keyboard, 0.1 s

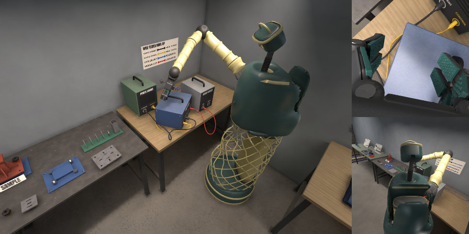R -83 803 1236, -35 94 -1, 23 10 97, 90. Base. Camera 1124, 1 64 77, 100 -1 0

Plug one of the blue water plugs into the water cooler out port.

> a18 f7 i5 e1 l5
